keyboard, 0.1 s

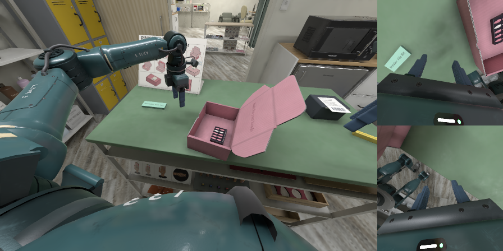R 398 205 216, -15 99 5, 82 10 57, 55. L -43 311 462, 0 100 0, 43 0 -90, 63. Base. Head 21 46. Camera 1286, 0 71 70, 100 0 0

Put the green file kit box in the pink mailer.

L> a23 r1 w14 e5
